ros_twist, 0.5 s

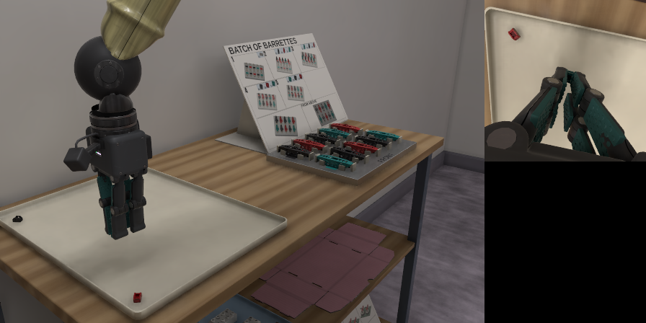R 664 122 78, 1 0 -100, 98 -21 1, 9. Base. Camera 156 535 411, 53 -77 -35, -82 -57 -1

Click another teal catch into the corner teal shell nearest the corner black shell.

twist: {linear: {x: -0.049, y: -0.264, z: 0.018}, angular: {x: 0.00, y: 0.00, z: 0.91}}
gripper: {position: 0.000}
cmd_vel: {linear: {x: 0.000, y: 0.000}, angular: {z: 0.000}}
